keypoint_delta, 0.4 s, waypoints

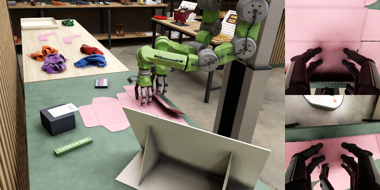R 107 589 1280, -5 97 -23, 38 -19 -90, 47, tips 18 -31 146, 18 31 146, -18 31 147, -18 -28 143. L 25 619 1226, -1 100 0, -38 0 93, 55, tips 18 35 146, 18 -36 147, -18 -35 146, -18 35 147. Base. Camera 637, 2 43 90, 100 -4 0

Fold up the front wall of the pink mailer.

R492509497501501500508497494t500500500i500500500m500501500r500490507 L506520498501498510506500502t500502500i500498501m500498502r500503501 B500500500
